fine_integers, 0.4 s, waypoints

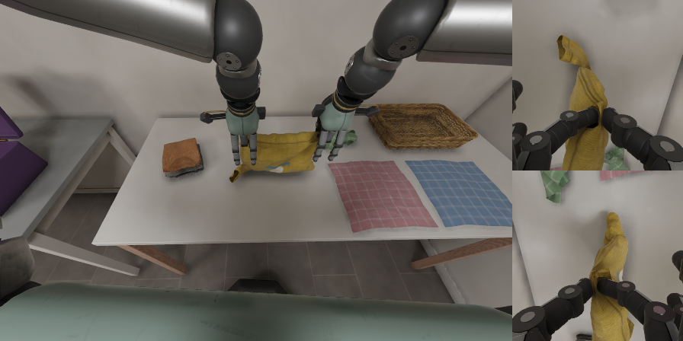R 554 -169 258, 38 4 -93, -92 -10 -38, 1, tips 0 -11 144, 23 77 145, 0 7 145, -23 77 145. L 531 55 256, 38 4 -92, 92 10 38, 0, tips 0 11 144, 23 -78 145, 0 -7 145, -23 -79 145. Base. Camera 129 2 612, 61 3 -79, 4 -100 0
55374,-16916,25758,-21071,18850,-3681,71,0,-1138,14391,2303,7728,14506,0,703,14495,-2303,7742,14526,53126,5518,25630,19025,21214,4247,14,0,1106,14388,2303,-7768,14503,0,-678,14473,-2303,-7873,14512,0,0,0

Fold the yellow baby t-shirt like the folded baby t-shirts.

60795,-15682,29569,-20150,18225,-4745,0,0,-278,14026,2303,7806,14455,0,-394,13939,-2303,7770,14505,58779,6898,29434,18420,20305,5422,35,0,364,14036,2303,-7816,14486,0,504,13908,-2303,-7863,14519,13,15,1
